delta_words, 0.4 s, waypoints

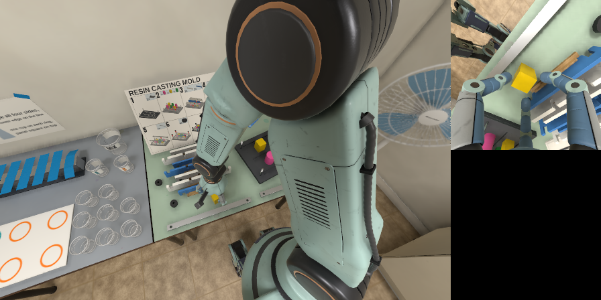R -39 648 226, 0 100 -1, -54 1 84, 55, tips 0 -35 147, 31 18 147, -31 18 146. Base. Camera 1515, 0 84 54, 100 0 0

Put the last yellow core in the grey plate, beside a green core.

R left 1 down 19 near 1 tipaway 1 close 1t500500500i500500500m500500501 B500500500
